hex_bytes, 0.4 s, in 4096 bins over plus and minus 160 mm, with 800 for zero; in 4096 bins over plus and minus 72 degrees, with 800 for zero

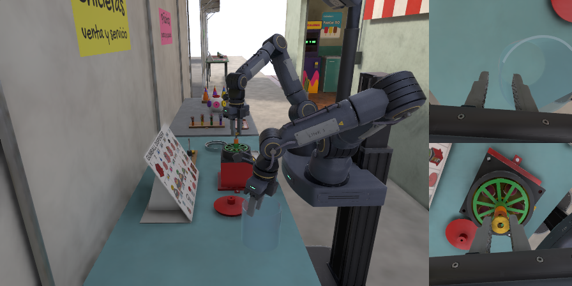R 88 398 1223, 0 100 0, 82 0 57, 23. L 110 488 758, -17 98 13, 58 -1 82, 33. Base. Camera 641, -1 34 94, 100 2 0

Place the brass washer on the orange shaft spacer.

7FD80484B800800800FFB800800800800800800B36800800800
